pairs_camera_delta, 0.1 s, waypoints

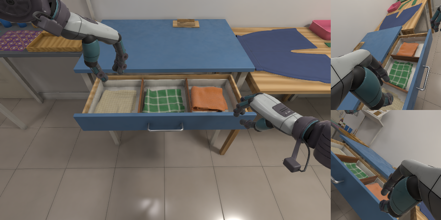R 258 23 545, -16 22 96, -38 -92 15, 11, tips 22 40 153, 30 72 155, 6 72 155. L -158 -112 472, 0 64 77, -65 58 -49, 30, tips 21 -33 153, 30 -84 155, 6 -84 155. Base. Head 0 50. Camera 594, 0 -64 -77

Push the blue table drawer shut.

R: position x=-4 y=+9 z=+8 rotation rx=-0.9 ry=+0.0 rz=-0.9 grip=-5 thumb thumb_x=-1 thumb_y=+2 thumb_z=+0 index index_x=+0 index_y=-4 index_z=+0 middle middle_x=+0 middle_y=-3 middle_z=+0 | L: position x=+0 y=+1 z=+1 rotation rx=-0.1 ry=+0.4 rz=+0.8 grip=-1 thumb thumb_x=+0 thumb_y=+0 thumb_z=+0 index index_x=+0 index_y=+1 index_z=+0 middle middle_x=+0 middle_y=+0 middle_z=+0 | base forward=+1 left=+0 turn_left=+0.0 | head pan=+0.0 tilt=-0.1
